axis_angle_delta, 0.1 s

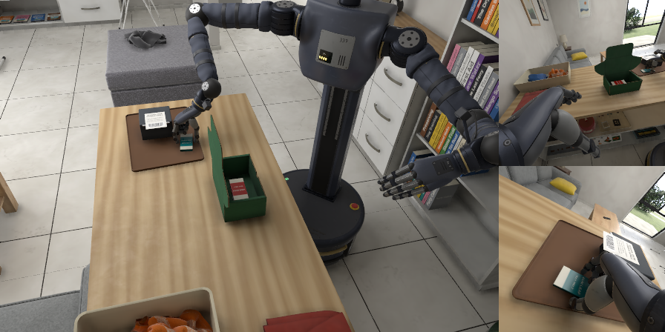R 480 -401 19, 16 12 -98, 60 -80 0, 35, tips 15 12 125, 15 80 125, 6 43 74, -10 40 66, -21 39 60. L 562 361 265, -18 -47 -86, -81 57 -15, 96, tips 15 12 123, 21 -106 124, 4 -106 125, -13 -107 122, -28 -104 102. Base. Camera 1366 372 927, -65 -36 -67, -51 86 3

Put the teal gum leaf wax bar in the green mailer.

right position: 0.0 0.0 -0.2; rotation: 0.49 -0.87 -0.03 0.5; gripper: 1.3; thumb: 0.1 0.7 -0.1; index: 0.1 -0.6 -0.1; middle: 0.0 0.0 0.0; ring: 0.0 0.0 -0.1; little: 0.0 0.0 -0.1
left position: 0.0 0.0 0.0; index: 0.0 0.0 0.0; middle: 0.0 0.0 0.0; ring: 0.0 0.0 0.0
